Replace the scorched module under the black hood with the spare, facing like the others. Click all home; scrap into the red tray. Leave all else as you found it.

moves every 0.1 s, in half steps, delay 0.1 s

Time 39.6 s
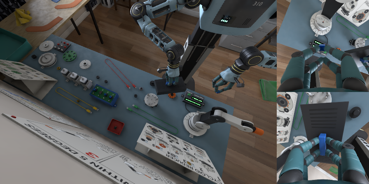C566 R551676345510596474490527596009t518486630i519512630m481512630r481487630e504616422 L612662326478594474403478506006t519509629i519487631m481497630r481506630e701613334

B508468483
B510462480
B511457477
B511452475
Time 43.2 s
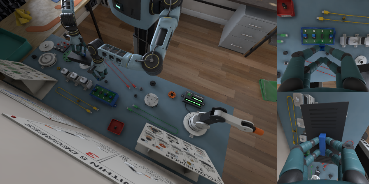C566 R398676407498596472533528590009t518486630i519512630m481512630r481487630e389616498 L437676355486597478411497545006t519509629i519487631m481497630r481506630e517616336

L472582465490496485500
L487572480494498492500
L495564488
L501556496498500499500
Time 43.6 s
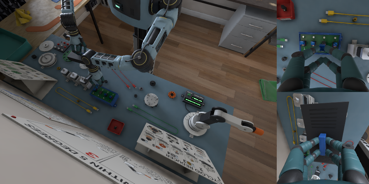C566 R398676407498596472533528590009t518486630i519512630m481512630r481487630e389616498 L432691348496596473410509542006t519509629i519487631m481497630r481506630e506619343

L502552501
L502548501
L502542501
Rt500528486m500455456 L504526501
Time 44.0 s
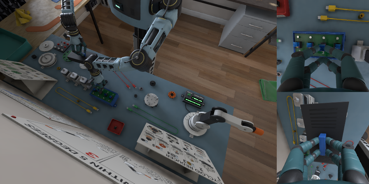C566 R398676407498596472533528590009t518486630i519512630m481512630r481487630e389616498 L431701348497596472410509542006t519509629i519487631m481497630r481506630e504623346

L504512501
hold
hold
hold
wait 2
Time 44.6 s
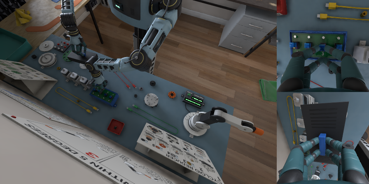C566 R398676407498596472533528590009t518486630i519512630m481512630r481487630e389616498 L432703348496596472410509542006t519509629i519487631m481497630r481506630e504624348

Lt500472483i500547454
hold
hold
L504506501
L504512501501502498500
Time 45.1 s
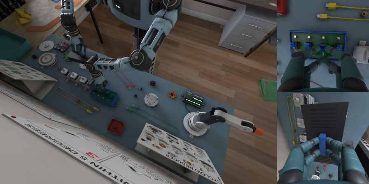C566 R398676407498596472533528590009t518486630i519512630m481512630r481487630e389616498 L432703348496596472410509542006t519510630i519487630m481497630r481506630e504624348

L504514501
L504510501
L504506501t500470481i500545456
L505504504
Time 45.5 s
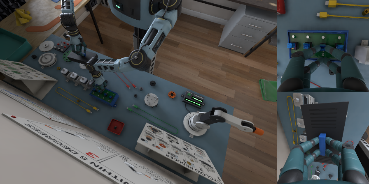C566 R398676407498596472533528590009t518486630i519512630m481512630r481487630e389616498 L432705348497596472410510543006t519511630i519488630m481497630r481506630e504625349

L505502504502500501500
L505500504504500499500
L504500501507500496500
L502500499512500493500
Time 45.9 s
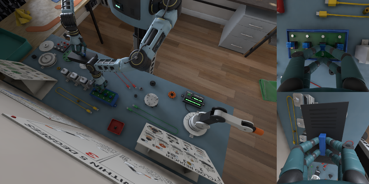C566 R398676407498596472533528590009t518486630i519512630m481512630r481487630e389616498 L432706349497596473410509543006t519511630i519488630m481497630r481506630e504625349

L501502498515500492500
L501502496516498494500
L501506496512500495500
L501510496509500496500
